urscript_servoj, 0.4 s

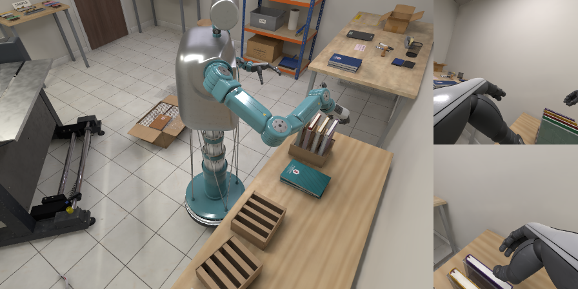R joints 63 43 -64 97 39 -63 91, 593 -182 296, 20 47 -86, 89 -45 -4, 28, tips 15 25 124, 24 68 125, 6 68 125. L joints -40 32 8 138 59 -12 29, 336 207 293, 47 -78 -41, -88 -35 -33, 96, tips 15 12 123, 21 -106 124, 4 -106 125. Torso joints 441. Base. Camera 50 -1170 1093, -2 72 -70, 100 1 -2
servoj([1.1054, 0.7482, -1.1228, 1.6955, 0.6890, -1.1036, 1.5920]) # right
rq_move(181) # right
set_thumb([0.015, 0.025, 0.124]) # right
set_index([0.024, 0.068, 0.125]) # right
set_middle([0.006, 0.068, 0.125]) # right
servoj([-0.7026, 0.5644, 0.1441, 2.4090, 1.0358, -0.2073, 0.4990]) # left
rq_move(0) # left
set_thumb([0.015, 0.012, 0.123]) # left
set_index([0.021, -0.106, 0.124]) # left
set_middle([0.004, -0.106, 0.125]) # left
set_torso([0.441])
set_base([0.000, 0.000, 0.0000])

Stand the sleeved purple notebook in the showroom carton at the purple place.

servoj([1.1096, 0.6219, -1.1349, 1.6014, 0.6422, -1.1833, 1.6755]) # right
rq_move(180) # right
set_middle([0.006, 0.069, 0.125]) # right
